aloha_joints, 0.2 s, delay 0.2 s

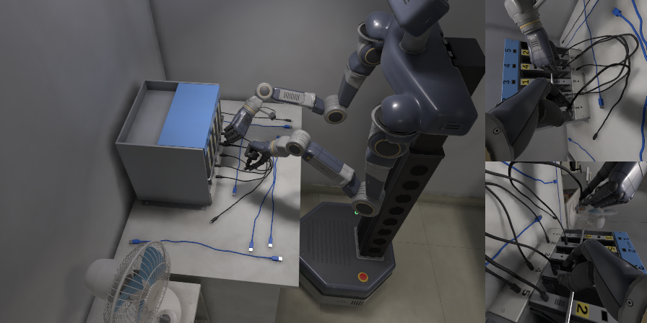R joints -3 19 1 83 46 -62 -114, 586 -64 146, 73 8 -67, -6 100 6, 9, tips 15 30 124, 15 64 125, 7 44 74, -10 40 66, -21 39 60. L joints -15 1 -8 113 -5 -63 -46, 476 86 170, 51 35 -78, -57 82 -1, 0, tips 14 -37 124, 16 -59 127, 7 -45 64, -10 -43 57, -22 -42 52. Torso joints 630. Base. Camera 391 948 1234, 8 -63 -77, -99 -11 -2
[-0.256, 0.020, -0.133, 1.972, -0.092, -1.094, -0.801, 0.00, 0.014, -0.037, 0.124, 0.016, -0.059, 0.127, 0.007, -0.045, 0.064, -0.010, -0.043, 0.057, -0.022, -0.042, 0.052, -0.061, 0.334, 0.023, 1.441, 0.805, -1.089, -1.989, 0.09, 0.015, 0.030, 0.124, 0.015, 0.064, 0.125, 0.007, 0.044, 0.074, -0.010, 0.040, 0.066, -0.021, 0.039, 0.060, 0.630, 0.000, 0.000, 0.000]

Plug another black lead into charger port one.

[-0.074, 0.077, 0.014, 1.692, 0.499, -0.951, -1.576, 0.00, 0.015, -0.049, 0.120, 0.018, -0.045, 0.122, 0.007, -0.045, 0.063, -0.010, -0.043, 0.056, -0.022, -0.042, 0.051, -0.061, 0.334, 0.023, 1.441, 0.805, -1.089, -1.989, 0.09, 0.015, 0.030, 0.125, 0.015, 0.064, 0.125, 0.007, 0.044, 0.074, -0.010, 0.040, 0.066, -0.021, 0.039, 0.060, 0.630, 0.000, 0.000, 0.000]
